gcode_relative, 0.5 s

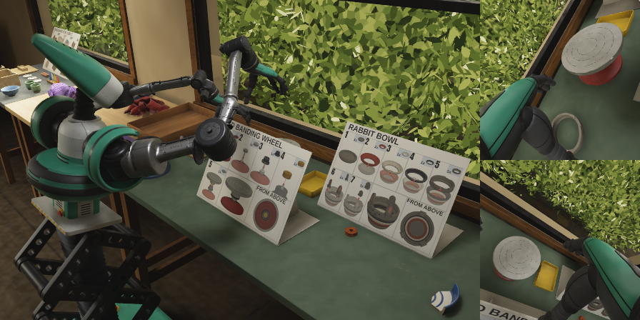R 581 -290 1153, 1 0 -100, 99 -12 1, 96, tips 15 -22 117, 21 117 119, 4 116 119, -13 117 115, -29 114 95. L 634 -39 961, 1 0 -100, -79 61 -1, 96, tips 15 27 115, 21 -120 115, 3 -120 117, -13 -121 113, -28 -117 92. Base. Camera -496 -1410 1713, 58 68 -45, 74 -67 -6

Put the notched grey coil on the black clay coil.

T2 G91 G1 X41.4 Y36.4 Z-52.3 A1.0 B0.1 C-8.8 S96.0
